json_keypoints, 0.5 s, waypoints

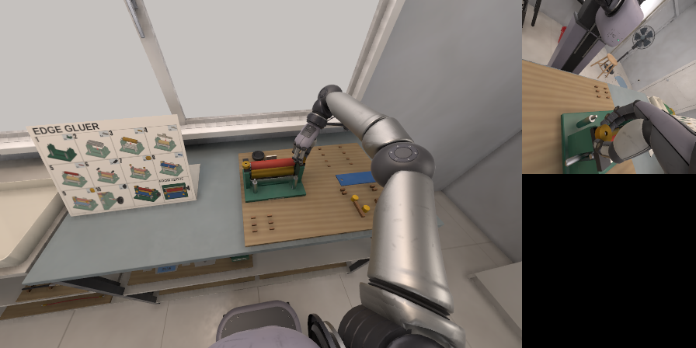R 535 -217 917, 0 1 -100, -58 81 1, 19, tips 12 24 104, 20 55 105, 5 55 104, -9 34 54. Base. Head -8 49. Camera 130 -14 1330, 65 -10 -75, -15 -99 0
{"arm": {"points": [535.1, -217.9, 1036.7, 546.2, -232.7, 916.6, 523.5, -201.2, 916.9], "thumb": [12.2, 23.7, 103.7], "index": [19.8, 54.9, 104.7], "middle": [5.3, 55.4, 104.0], "ring": [-8.8, 33.9, 53.5]}, "base": [0.0, 0.0, 0.000], "head": [-0.148, 0.849]}

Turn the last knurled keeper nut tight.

{"arm": {"points": [536.7, -219.8, 1037.8, 540.9, -230.7, 917.8, 532.3, -209.6, 917.8], "thumb": [17.8, 59.6, 85.3], "index": [17.1, 34.8, 96.6], "middle": [4.3, 37.9, 96.3], "ring": [-8.8, 33.9, 49.8]}, "base": [-0.1, 0.1, 0.000]}
